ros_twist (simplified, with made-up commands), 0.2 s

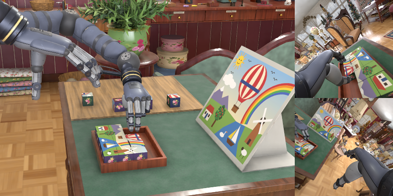R 444 -195 313, 20 6 -98, 93 32 21, 96, tips 15 -12 123, 21 106 124, 4 106 125, -13 107 122, -28 104 102. L 535 154 77, 7 -33 -94, -30 89 -34, 53, tips 15 -12 124, 24 -80 125, 7 -81 126, -10 -41 57, -22 -41 52. Camera 670 -951 578, -8 93 -35, 100 9 2

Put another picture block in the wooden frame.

right_twist: {linear: {x: 0.000, y: 0.000, z: 0.000}, angular: {x: 0.00, y: 0.00, z: 0.00}}
right_gripper: {position: 0.096}
right_thumb: {thumb_x: 0.000, thumb_y: 0.000, thumb_z: 0.000}
right_index: {index_x: 0.000, index_y: 0.000, index_z: 0.000}
right_middle: {middle_x: 0.000, middle_y: 0.000, middle_z: 0.000}
right_ring: {ring_x: 0.000, ring_y: 0.000, ring_z: 0.000}
right_little: {little_x: 0.000, little_y: 0.000, little_z: 0.000}
left_twist: {linear: {x: -0.031, y: 0.052, z: 0.046}, angular: {x: 0.06, y: 0.02, z: -0.24}}
left_gripper: {position: 0.060}
left_thumb: {thumb_x: 0.000, thumb_y: 0.000, thumb_z: 0.000}
left_index: {index_x: 0.000, index_y: 0.000, index_z: 0.000}
left_middle: {middle_x: 0.000, middle_y: 0.000, middle_z: 0.000}
left_ring: {ring_x: 0.000, ring_y: 0.001, ring_z: 0.008}
left_little: {little_x: 0.000, little_y: 0.001, little_z: 0.008}
